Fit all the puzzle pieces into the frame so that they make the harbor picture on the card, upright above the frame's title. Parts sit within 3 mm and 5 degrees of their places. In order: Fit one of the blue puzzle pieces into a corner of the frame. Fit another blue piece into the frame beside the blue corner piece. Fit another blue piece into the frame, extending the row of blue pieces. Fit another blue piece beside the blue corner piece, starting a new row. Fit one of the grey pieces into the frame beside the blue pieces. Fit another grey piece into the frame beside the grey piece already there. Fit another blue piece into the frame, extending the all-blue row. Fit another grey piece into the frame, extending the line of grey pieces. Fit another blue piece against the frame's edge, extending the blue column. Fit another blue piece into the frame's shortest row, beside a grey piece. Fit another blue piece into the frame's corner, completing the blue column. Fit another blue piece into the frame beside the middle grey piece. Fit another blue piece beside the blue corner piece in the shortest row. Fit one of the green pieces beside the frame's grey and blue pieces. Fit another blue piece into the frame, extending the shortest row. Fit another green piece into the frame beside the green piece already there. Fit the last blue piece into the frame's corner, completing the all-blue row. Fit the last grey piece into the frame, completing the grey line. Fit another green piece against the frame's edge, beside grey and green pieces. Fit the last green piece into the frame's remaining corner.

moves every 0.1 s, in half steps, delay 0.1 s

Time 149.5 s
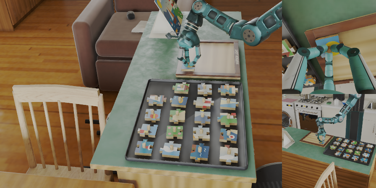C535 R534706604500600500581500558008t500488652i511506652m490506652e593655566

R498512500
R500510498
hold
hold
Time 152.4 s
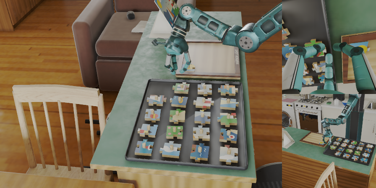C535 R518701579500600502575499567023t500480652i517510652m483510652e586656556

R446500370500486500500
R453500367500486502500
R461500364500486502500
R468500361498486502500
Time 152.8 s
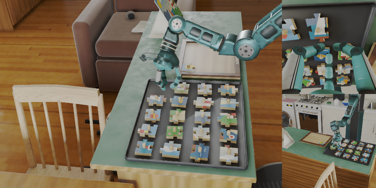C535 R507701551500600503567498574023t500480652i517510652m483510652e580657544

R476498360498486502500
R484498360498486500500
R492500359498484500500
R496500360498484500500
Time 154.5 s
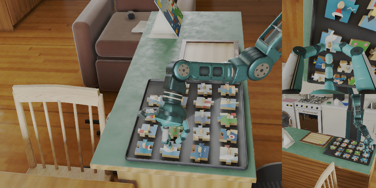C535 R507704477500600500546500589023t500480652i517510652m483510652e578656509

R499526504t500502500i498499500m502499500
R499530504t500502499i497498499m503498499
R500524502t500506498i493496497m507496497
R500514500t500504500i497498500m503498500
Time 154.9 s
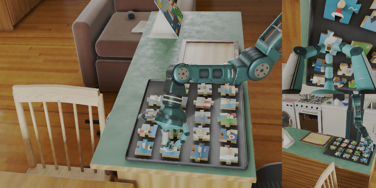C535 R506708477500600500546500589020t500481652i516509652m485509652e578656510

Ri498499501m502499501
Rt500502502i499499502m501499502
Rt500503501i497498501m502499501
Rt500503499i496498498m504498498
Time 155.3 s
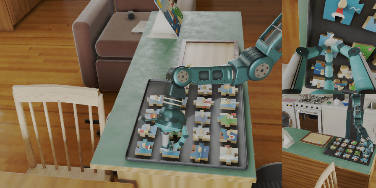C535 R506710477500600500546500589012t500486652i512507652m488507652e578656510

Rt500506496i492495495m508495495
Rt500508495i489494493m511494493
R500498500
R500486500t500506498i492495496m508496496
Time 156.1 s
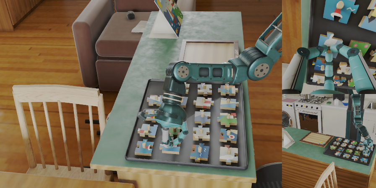C535 R506705478500600500546500589008t500487652i511506652m490506652e578656510

R476480601500530500500
R473494627500538500500
R476498638502540502500
R483500643502542502500
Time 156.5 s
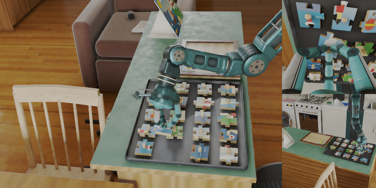C535 R502699496500600500562500578008t500487652i511506652m490506652e577656518

R491500642502542500500
R499500642502542500500
R505500643500542500500t500506497i492495495
R515500644500542500500t500505498i493496496
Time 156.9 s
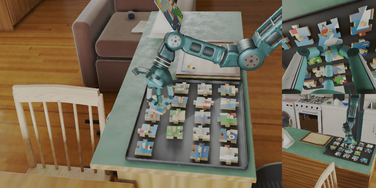C535 R499699527499600501583500555008t500487652i511506652m490506652e578658530

R522500641502542500500
R530500639502542500500
R537500638502542500500i493495496m506496497
R545500635500542500500i494496496m505496497
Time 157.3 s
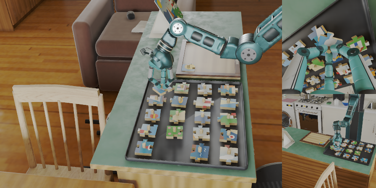C535 R504699557499600501596501527008t500487652i511506652m490506652e582658541

R552500632500542500500i494496496
R560500631500542500500i494496497
R565500626500540498500i493495497m506496497
R571500623500540498500
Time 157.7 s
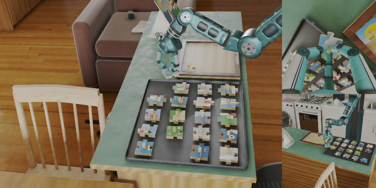C535 R515699586499600500600501496008t500487652i511506652m490506652e587659552

R576500618500540500500
R575500601500538500500
R566502582502532498500
R544510554502520498500t500506497i493495495m507496496
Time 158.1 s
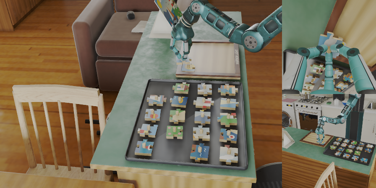C535 R530699611499600499594500467008t500487652i511506652m490506652e594658561

R524518528500510498500i493495495
R509518509500504500500i493495495
R502516502i493495496
R500510498t500505498i494495497m505496497
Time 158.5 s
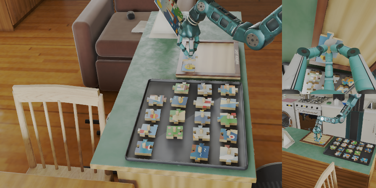C535 R537702618500600500591500458007t500488652i511506652m490506652e596659563

Ri494495497m505496497
Ri494495497m505496497
Ri494495496m505496497
hold
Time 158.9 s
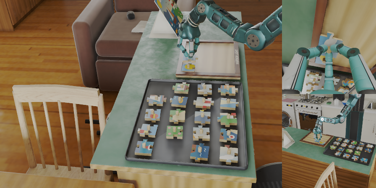C535 R537704618500600500591500458008t500487652i511506652m490506652e597659563

R500500500500502500500
R500502500502504500500
R500506500502504500500
R500510498500502500500
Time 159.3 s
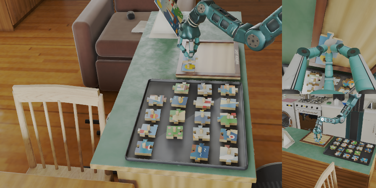C535 R537704618500600500590500456008t500487652i511506652m490506652e597659563

R500512500
R500512500
R500512500
R500512500
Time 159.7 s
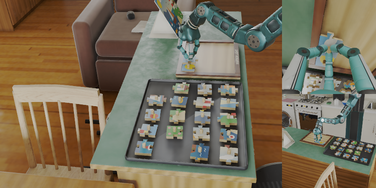C535 R537706618500600500590500455008t500487652i511506652m490506652e597660562

R500510500i494495497m505496497
R500506500
hold
hold
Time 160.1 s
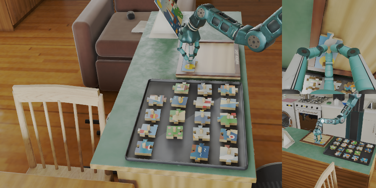C535 R537708618500600500590500456008t500488652i511506652m490506652e597660562

Rt500504498i495496497m504497498
Rt500502499i498498499m502499499
Rt500499500i501500500m499500500
Rt500499500i501501500
Rt500498500i502501500m498501500
Rt500498500i502501500m498501500
Rt500495500i504502500m496503500
Ri504502500m496503500
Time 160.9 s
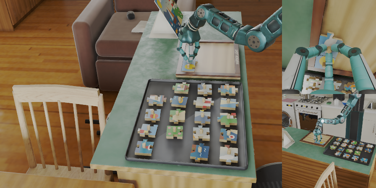C535 R537708618500600500590500456013t500485652i513508652m488507652e597660562

hold
hold
Rt500499500
R500498498m499501500
hold
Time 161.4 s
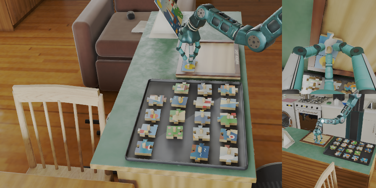C535 R537708618500600500590500456022t500480652i517510652m484509652e597660562

R500498500
R500494500
R500488500
R498480500
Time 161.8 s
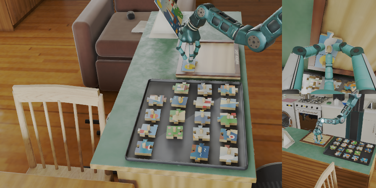C535 R537707618500600500590500456023t500480652i517510652m483510652e597660562

R495472495500496500500
R486468486500490498500
R460476459501472496500
R435486429501454494500
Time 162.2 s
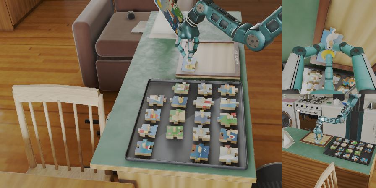C535 R535702616500600501592500461023t500480652i517510652m483510652e596659562

R418496404503440494500
R414500393503434496500
R419502386501434496500
R424500382500434498500
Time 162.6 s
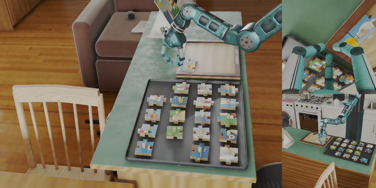C535 R518701595504600504600496504023t500480652i517510652m483510652e587656558

R428498379500434500500
R435500376500436500500
R441500373498436500500
R448500370496436501500
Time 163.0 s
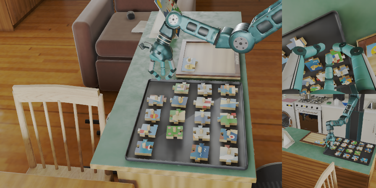C535 R503701569503600506586495550023t500480652i517510652m483510652e578652550

R457498367494438501500
R463498366494440501500
R473500376494446501500
R481500392494454501500
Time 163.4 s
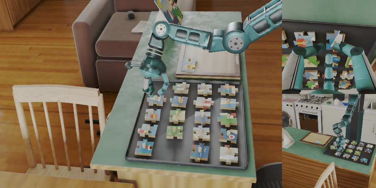C535 R494701541500600503555497583023t500480652i517510652m483510652e569647540

R490506425494470499500
R496512459496484499500
R501516484
R501514496498498500500
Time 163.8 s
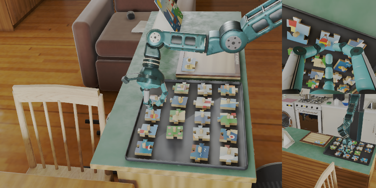C535 R492703527500600501538499593023t500480652i517510652m483510652e564642534

R500510500
hold
hold
hold
R502512502
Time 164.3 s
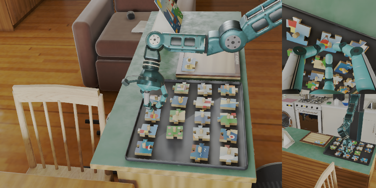C535 R492704527500600500537500593023t500480652i517510652m483510652e564642534

R499526504t500502500i498499500m502499500
R499530504t500502499i497498499m502499499
R500524502t500506498i493496497m507496497
R500514500t500504500i497498500m503498500
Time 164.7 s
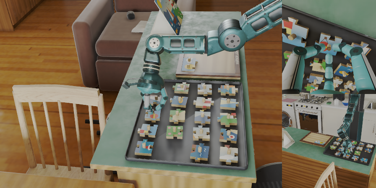C535 R492708527500600500537500593020t500481652i515509652m484509652e563641534

Ri498499501m502499501
Rt500502501i499499502m501500502
Rt500503501i498499501m502499501
Rt500501500i499499499m501500500
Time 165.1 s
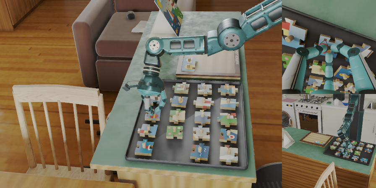C535 R492710527500600500538500593011t500486652i512507653m487507652e563640534

Rt500504498i494497497m505497497
hold
R500498500t500503498
R500486500t500503498i495497497
R500470500t500504497i494496496m505497497
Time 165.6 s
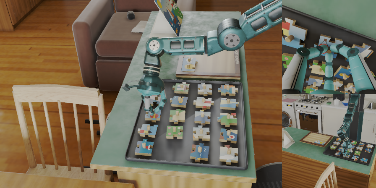C535 R492710527500600500538500593008t500487652i511506652m489506651e563640534

R501456506500494502500t500504498
R503450521501486504500
R503460555504462513500
R506472588509438522500
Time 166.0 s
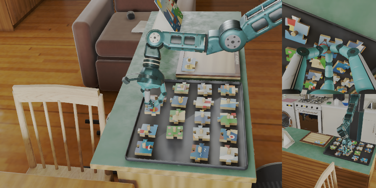C535 R492702529499600500533500594008t500487651i510506651m489506651e564642535

R509482605517426533500t500505498m505497497
R512486611526422543500i494496497
R517488608537424545500t500506497i493495496m507496496
R520488604550426542500i491495495m508495496
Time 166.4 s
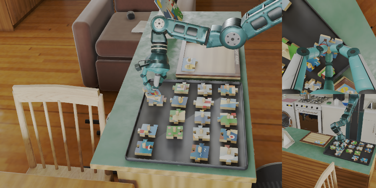C535 R493697550474596506484490598008t500487651i510506651m489506651e568645544

R524494603561430534500t500507497
R528498604567432523500
R534498605572434506500
R538498605573436489500
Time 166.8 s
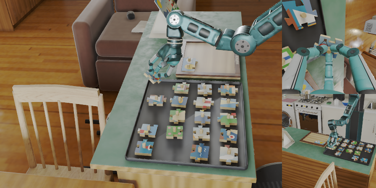C535 R497695573444580520447446566007t500488651i510506651m489506651e579655547

R544498602566436470500
R551502601556436454500
R553502598542434442500
R556502594529432434500
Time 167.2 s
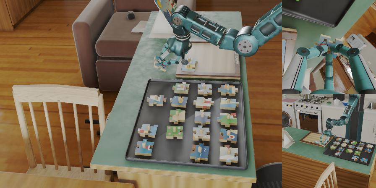C535 R507695595445579529419442505007t500488651i510506651m489506651e581655550

R561504589515430432500
R565510587505426434500
R569512586493422440500
R571510584488420449500
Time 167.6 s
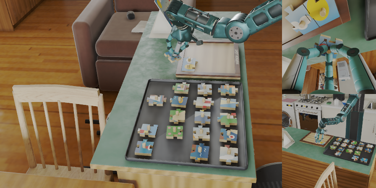C535 R521697614475595518413485454007t500488651i510506651m490506651e576645560

R569508576488426464500
R561510564490436476500
R542514543494456489500
R523518522497476495500
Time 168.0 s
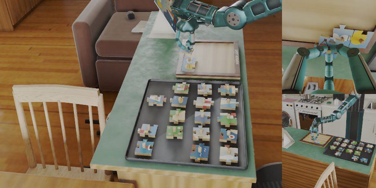C535 R536699630498600502447500416007t500488651i510506651m490506651e578639571

R509520508500490498500t500505497i493495496m506496496
R500516500t500504498i495496497m504497498
R498510500i495496497
Ri495496497
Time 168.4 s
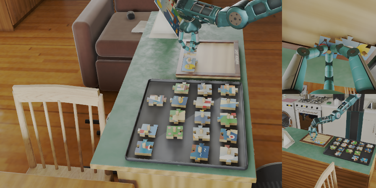C535 R540703633500600500456500410008t500488651i510506651m489506651e580640572

R500500500i495496497
hold
hold
R500500500500498500500
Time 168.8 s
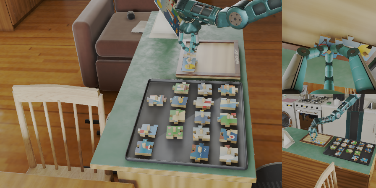C535 R540704633500600500456500410008t500488651i510506652m489506651e580640572

R502502498
R502506498
R500510500
R500512500
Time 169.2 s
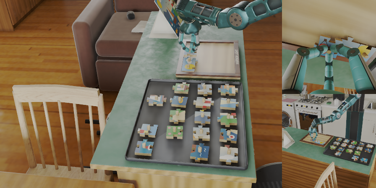C535 R540704633500600500457500410008t500488651i510506652m489506651e580640572

R500512500
R500510500
R500510500
R500510500
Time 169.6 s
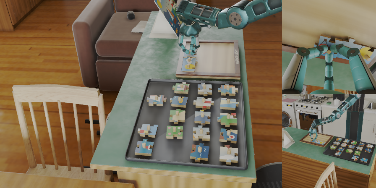C535 R540707633500600500457500410008t500488651i510506652m489506651e580640572

R500508500
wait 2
Ri495496498
Rt500502499i498498499m502499499
R500500498t500499500i501500500m499500500
hold
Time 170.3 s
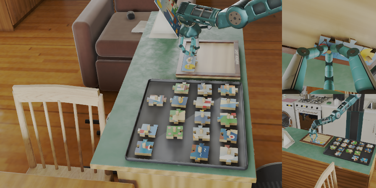C535 R540708633500600500457500410008t500487651i511506652m489506651e580639572

Rt500498500i502501500m498501500
Rt500498500i502501500m498501500
Rt500496500i503502500m497502500
Ri504502500m497502500
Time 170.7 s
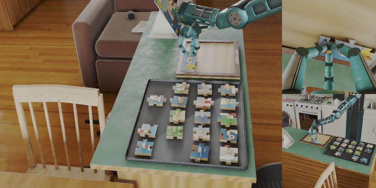C535 R540708632500600500457500410012t500485652i512507652m487507651e580639572

Rt500497500
Rt500498501m498501501
Ri502501501m498501501
hold
R500498500
R500496500
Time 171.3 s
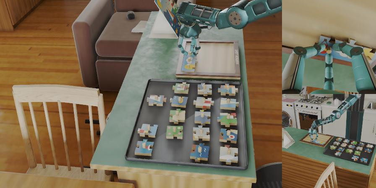C535 R540708632500600500457500410022t500481653i517510652m483510652e580639572

R500496500
R500490500
R500482500
R497474495500498500500
